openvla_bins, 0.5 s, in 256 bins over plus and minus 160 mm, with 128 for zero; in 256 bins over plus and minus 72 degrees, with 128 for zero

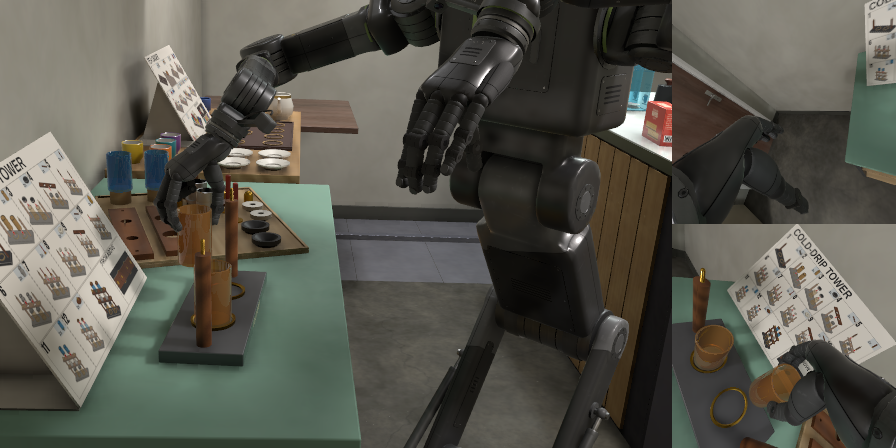R -232 -7 1204, -4 95 32, -85 13 -50, 49, tips 15 13 124, 24 77 125, 7 77 125, -10 42 56, -22 42 51. L 112 -58 774, -4 95 31, 69 -20 70, 96, tips 15 12 123, 21 -106 124, 4 -106 125, -13 -107 122, -28 -104 102. Base. Camera 528, 4 -95 -31

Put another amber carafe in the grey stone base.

164 153 131 128 132 130 91 128 128 128 128 128 128 128 128 128 128 128 128 128 128 128 129 128 128 128 128 128 255 128 128 128 128 128 128 128 128 128 128 128 128 128 128 128 128 128 128
